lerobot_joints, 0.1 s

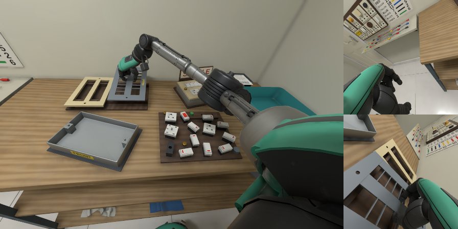R joints 82 32 -57 50 82 -62 -58, 726 -247 88, 29 -16 -94, 49 87 0, 12, tips 15 28 124, 15 65 125, 6 44 65, -10 41 58, -21 40 52. L joints 81 107 -61 106 98 -63 0, 422 520 194, 0 -1 -100, -100 0 0, 28, tips 15 -17 124, 15 -76 125, 6 -44 74, -10 -40 66, -21 -39 60. Torso joints 229. Base. Head -35 37. Camera 133 -50 435, 56 -46 -68, -57 -82 8
{"right_j1.pos": 82.1, "right_j2.pos": 32.0, "right_j3.pos": -57.2, "right_j4.pos": 49.9, "right_j5.pos": 82.3, "right_j6.pos": -61.7, "right_j7.pos": -58.5, "right_grip.pos": 12, "right_thumb_x.pos": 15.1, "right_thumb_y.pos": 27.6, "right_thumb_z.pos": 124.0, "right_index_x.pos": 14.9, "right_index_y.pos": 65.5, "right_index_z.pos": 125.0, "right_middle_x.pos": 6.5, "right_middle_y.pos": 43.6, "right_middle_z.pos": 64.9, "right_ring_x.pos": -9.7, "right_ring_y.pos": 40.5, "right_ring_z.pos": 57.8, "right_little_x.pos": -21.3, "right_little_y.pos": 40.1, "right_little_z.pos": 52.5, "left_j1.pos": 80.7, "left_j2.pos": 107.4, "left_j3.pos": -61.4, "left_j4.pos": 105.5, "left_j5.pos": 98.5, "left_j6.pos": -63.0, "left_j7.pos": 0.2, "left_grip.pos": 29, "left_thumb_x.pos": 15.2, "left_thumb_y.pos": -17.3, "left_thumb_z.pos": 124.2, "left_index_x.pos": 15.1, "left_index_y.pos": -76.2, "left_index_z.pos": 125.1, "left_middle_x.pos": 6.0, "left_middle_y.pos": -43.5, "left_middle_z.pos": 74.2, "left_ring_x.pos": -9.7, "left_ring_y.pos": -40.3, "left_ring_z.pos": 66.1, "left_little_x.pos": -21.3, "left_little_y.pos": -39.1, "left_little_z.pos": 59.6, "t1.pos": 229.2, "forward.pos": 0.0, "left.pos": 0.0, "turn_left.pos": 0.0, "pan.pos": -35.4, "tilt.pos": 36.7}

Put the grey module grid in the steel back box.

{"right_j1.pos": 82.1, "right_j2.pos": 32.0, "right_j3.pos": -57.1, "right_j4.pos": 50.0, "right_j5.pos": 82.3, "right_j6.pos": -61.7, "right_j7.pos": -58.4, "right_grip.pos": 0, "right_thumb_x.pos": 17.3, "right_thumb_y.pos": 51.6, "right_thumb_z.pos": 115.4, "right_index_x.pos": 18.9, "right_index_y.pos": 41.5, "right_index_z.pos": 116.0, "right_middle_x.pos": 6.5, "right_middle_y.pos": 44.6, "right_middle_z.pos": 63.2, "right_ring_x.pos": -9.7, "right_ring_y.pos": 41.4, "right_ring_z.pos": 56.1, "right_little_x.pos": -21.4, "right_little_y.pos": 41.1, "right_little_z.pos": 51.6, "left_j1.pos": 80.7, "left_j2.pos": 107.5, "left_j3.pos": -61.4, "left_j4.pos": 105.5, "left_j5.pos": 98.5, "left_j6.pos": -63.0, "left_j7.pos": 0.2, "left_grip.pos": 29, "left_thumb_x.pos": 15.3, "left_thumb_y.pos": -17.3, "left_thumb_z.pos": 124.3, "left_index_x.pos": 15.0, "left_index_y.pos": -76.4, "left_index_z.pos": 125.1, "left_middle_x.pos": 6.0, "left_middle_y.pos": -43.6, "left_middle_z.pos": 74.6, "left_ring_x.pos": -9.7, "left_ring_y.pos": -40.4, "left_ring_z.pos": 66.7, "left_little_x.pos": -21.1, "left_little_y.pos": -39.0, "left_little_z.pos": 60.1, "t1.pos": 229.2, "forward.pos": 0.1, "left.pos": -0.1, "turn_left.pos": 0.0, "pan.pos": -35.4, "tilt.pos": 36.7}
